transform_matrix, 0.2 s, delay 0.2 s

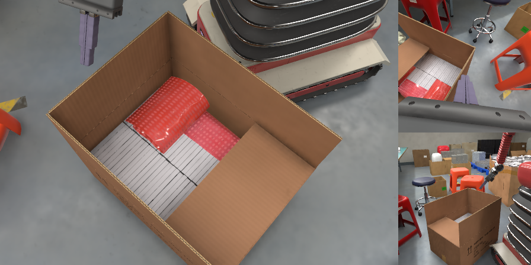R 679 170 507, 38 45 -81, 76 -65 -1, 0. Camera 621 744 1277, -15 -37 -92, -94 34 2
matrix: 0.532 0.758 0.377 0.679 0.609 -0.652 0.452 0.170 0.589 -0.011 -0.808 0.507; gripper: 0.000

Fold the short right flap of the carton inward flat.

matrix: 0.531 0.755 0.386 0.687 0.610 -0.656 0.445 0.155 0.589 -0.001 -0.808 0.502; gripper: 0.005
